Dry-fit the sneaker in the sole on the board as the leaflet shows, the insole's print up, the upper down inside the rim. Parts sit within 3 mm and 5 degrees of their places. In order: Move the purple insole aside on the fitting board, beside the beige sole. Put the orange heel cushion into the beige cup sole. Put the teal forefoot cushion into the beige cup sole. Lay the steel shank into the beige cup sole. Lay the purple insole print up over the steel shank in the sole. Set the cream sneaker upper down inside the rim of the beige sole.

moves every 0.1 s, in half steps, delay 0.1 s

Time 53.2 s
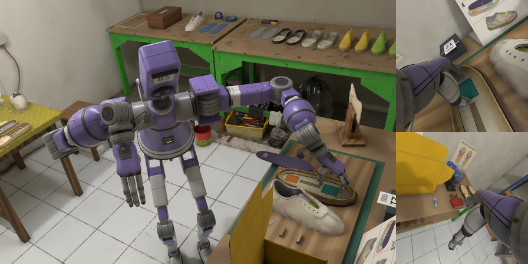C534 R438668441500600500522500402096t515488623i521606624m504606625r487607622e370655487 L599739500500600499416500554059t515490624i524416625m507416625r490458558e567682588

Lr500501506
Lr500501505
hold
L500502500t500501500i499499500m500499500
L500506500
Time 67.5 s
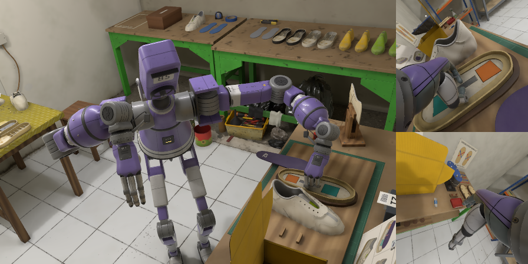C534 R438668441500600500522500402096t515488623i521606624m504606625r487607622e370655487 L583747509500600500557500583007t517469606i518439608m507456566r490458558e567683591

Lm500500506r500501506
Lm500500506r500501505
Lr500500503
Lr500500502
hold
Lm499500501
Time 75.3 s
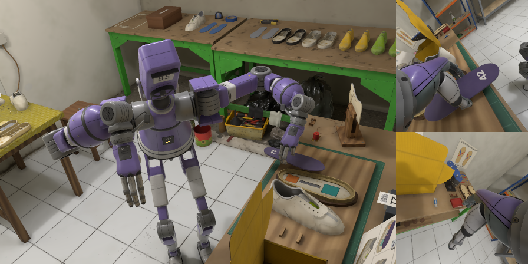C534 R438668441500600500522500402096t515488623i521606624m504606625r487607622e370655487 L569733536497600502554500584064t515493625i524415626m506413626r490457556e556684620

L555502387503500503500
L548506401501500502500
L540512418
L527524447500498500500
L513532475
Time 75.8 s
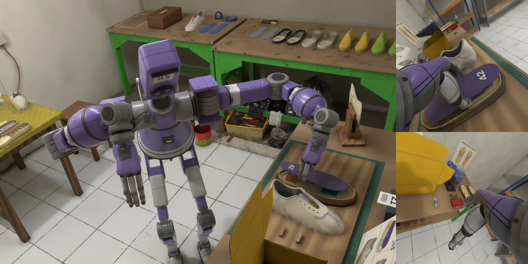C534 R438668441500600500522500402096t515488623i521606624m504606625r487607622e370655487 L580735512494600504554500584064t515493625i524415626m506413626r490457556e566682594

L507524491
L502512499
hold
hold
hold
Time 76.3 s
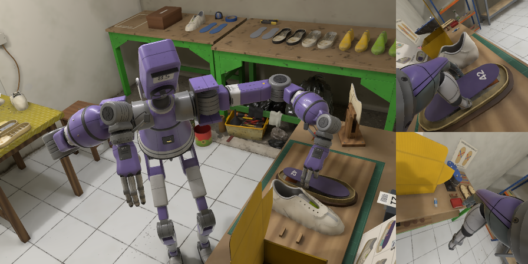C534 R438668441500600500522500402096t515488623i521606624m504606625r487607622e370655487 L581739511494600503554500584064t515493625i524415626m506413626r490457556e567682593

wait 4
L501502498499500496500
L501504498496502491500
L500508500
L500512500
L502512501
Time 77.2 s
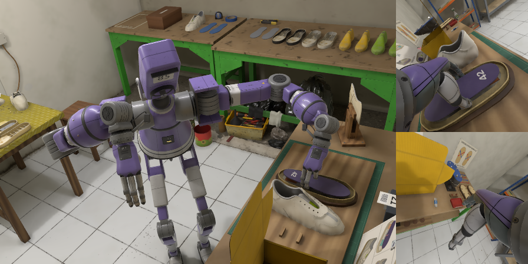C534 R438668441500600500522500402096t515488623i521606624m504606625r487607622e370655487 L581740511498600502554499584064t515493625i524415626m506413626r490457556e566682594

L500510500
hold
hold
hold
L500500500t501494500i499503500m500503500
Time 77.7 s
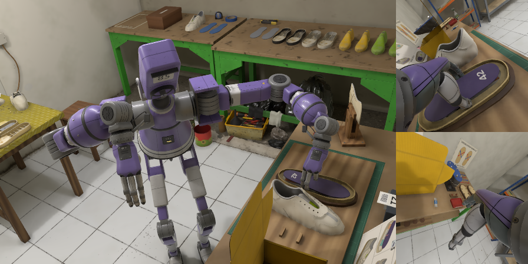C534 R438668441500600500522500402096t515488623i521606624m504606625r487607622e370655487 L581742511498600502554499584064t515493625i524415626m506413626r490457556e566682594

L500498500t500501500i500501500m500501500
Li500499500m500499500
L500496500t500501500i500498500m500498500
L500492500t500502500i500498500m500497500
L500488500m500498500
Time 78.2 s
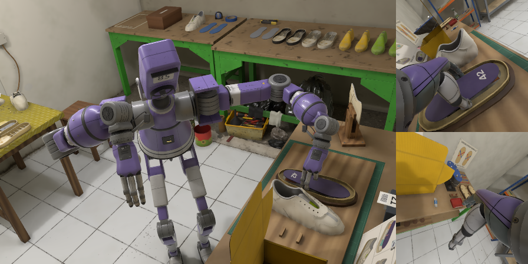C534 R438668441500600500522500402096t515488623i521606624m504606625r487607622e370655487 L581741511498600502554499584068t515495625i523413626m506411626r490457556e566682594

L500490500i500499500r500501502
Li500498500r500501505
Lr500501505
Lr500501506
L500496500t500503500i500496500m500497500r500501505
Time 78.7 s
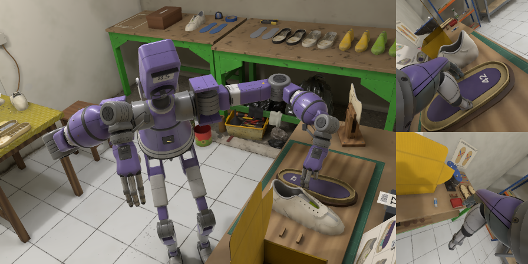C534 R438668441500600500522500402096t515488623i521606624m504606625r487607622e370655487 L581739511498600502555499584071t515496625i524410626m506410626r490459563e566682594

L500480500t500509500i500491500m500491500r500501504
L501458498t500514499i500487499m500486500
L495438488t500512498i500489498m500487499
L488422470500502500500i500493498
L476420444500504500500t500503499i500497499
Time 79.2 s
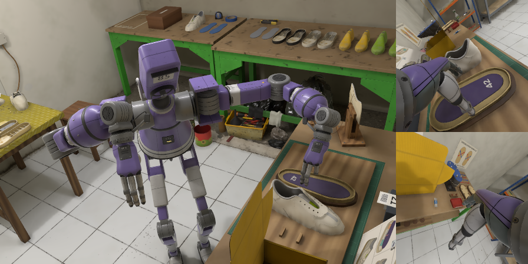C534 R438668441500600500522500402096t515488623i521606624m504606625r487607622e370655487 L580727508499600502555499584096t515511623i524396624m506394625r490460566e567681592

L467424418498504499500m500499500
L459448403499506498500
L456470396499506498500
L460490406499506498500
Re502500501 L466500420498506499500e493488429
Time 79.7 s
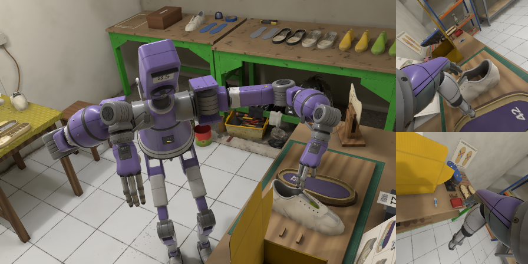C534 R438668441500600500522500402096t515488623i521606624m504606625r487607622e370655487 L570715484500600501559499581096t515512623i524394624m506393625r490460566e568678571

L479512448
L491516474
L496516493
L499510498
hold
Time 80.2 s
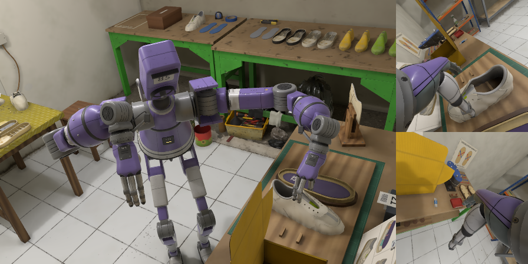C534 R438668441500600500522500402096t515488623i521606624m504606625r487607622e370655488 L567718477500600500560500580096t515512623i524394624m506393625r490460566e567678565

hold
hold
L499512502
L500528500
L502546501
L502560501
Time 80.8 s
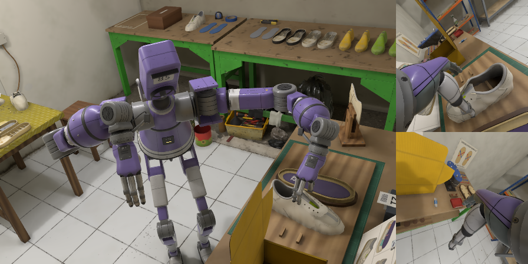C534 R438668441500600500522500402096t515488623i521606624m504606625r487607622e370655487 L567724477500600500560500580096t515512623i524394624m506393625r490460566e567679565

L499564502
L500560500
L500546500
L500532500
L500516500
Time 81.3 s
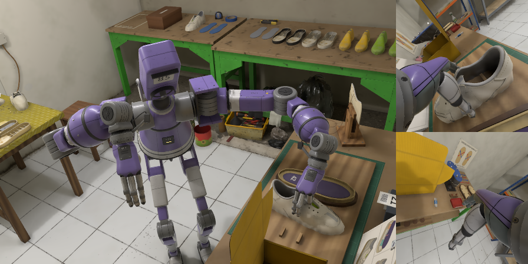C534 R438668441500600500522500402096t515488623i521606624m504606625r487607622e370655487 L567736477500600500560500580096t515512623i524394624m506393625r490460566e567683565

L500508500
hold
Lr500500501
hold
hold
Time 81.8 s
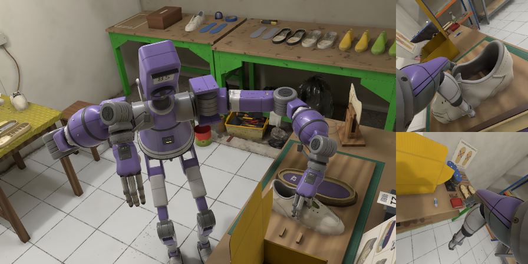C534 R438668441500600500522500402096t515488623i521606624m504606625r487607622e370655487 L568738477500600500560500580096t515512623i524394624m506393625r490460566e567683565

Lt500491501i500509501m500505500
Lt500489501i500510501m500506500
Lt500491501i500508501m500506500
Lt500493500i500502500m500506500
Lt500493500m500506500
Lt500493500m500501500
Lt500495501i500505501m500503501
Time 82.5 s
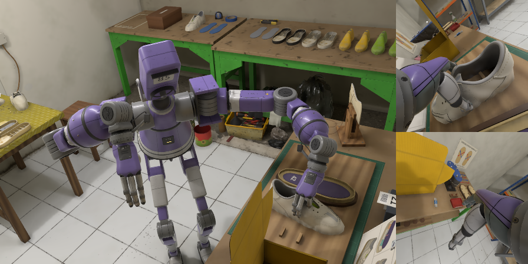C534 R438668441500600500522500402096t515488623i521606624m504606625r487607622e370655487 L567738477500600500560500580082t515499624i524404625m506401625r490460566e567683565

Lt500490501i500508501m500506500r500500497
Lt500484501i499511502m500509501
Lm500509500r500500497
Lt501483500i499510501r500500497
Lr500500497
Lr500500497
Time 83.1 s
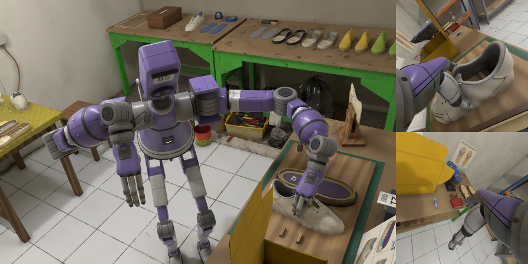C534 R438668441500600500522500402096t515488623i521606624m504606625r487607622e370655487 L567738477500600500560500580080t515498624i524405625m506402625r490459561e567683565

hold
Lr500499497
L500498500
L500488500
L501474502r500499498
L507458512
